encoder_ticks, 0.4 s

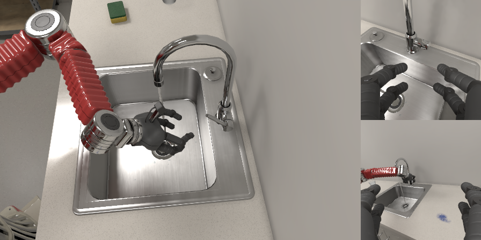R joints 58 30 -25 141 72 -60 115, 385 18 1244, 31 95 -7, 94 -31 -12, 126, tips 18 -74 147, 18 74 147, -18 74 147, -18 -74 147. L joints -3 97 7 114 -135 91 5, 450 654 1042, 27 72 -64, 93 -36 -1, 47, tips 18 34 147, 18 -30 147, -18 -30 147, -18 30 147. Torso joints 401. Camera 733 347 1754, -36 40 -85, 77 64 -2
2703,2386,1762,3647,2866,1368,3361,126,18,-74,147,18,74,147,-18,74,147,-18,-74,147,2014,3147,2127,3348,516,3087,2103,47,18,34,147,18,-30,147,-18,-30,147,-18,30,147,401

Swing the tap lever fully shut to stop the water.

2702,2386,1762,3647,2867,1369,3360,126,18,-74,147,18,74,147,-18,74,147,-18,-74,147,1988,3153,2142,3337,525,3080,2115,31,18,25,147,18,-22,147,-18,-22,147,-18,22,147,401
